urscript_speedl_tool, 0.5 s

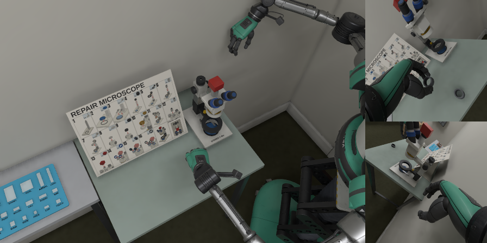R 260 995 1006, 0 100 -1, -83 0 -56, 46, tips 15 16 125, 24 77 126, 6 77 125, -10 40 66, -21 39 59. L 80 1099 518, -8 99 15, 10 16 -98, 26, tips 15 -26 125, 24 -67 125, 6 -66 126, -10 -41 61, -21 -40 55. Base. Camera 1229, 2 84 54, 100 -2 0

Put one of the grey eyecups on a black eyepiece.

speedl(in_tool([0.000, 0.000, 0.000, 0.00, 0.00, 0.00]), a=5) # right
rq_move(134) # right
set_thumb([0.000, 0.000, 0.000]) # right
set_index([0.000, 0.000, 0.000]) # right
set_middle([0.000, 0.000, 0.000]) # right
set_ring([0.000, 0.000, 0.000]) # right
set_little([0.000, 0.000, 0.000]) # right
speedl(in_tool([0.071, -0.138, -0.180, 0.37, -0.17, -0.19]), a=5) # left
rq_move(225) # left
set_thumb([0.000, 0.000, 0.000]) # left
set_index([0.000, 0.000, 0.000]) # left
set_middle([0.000, 0.000, 0.000]) # left
set_ring([0.000, 0.000, 0.000]) # left
set_little([0.000, 0.000, 0.000]) # left
set_base([0.000, 0.000, 0.000])
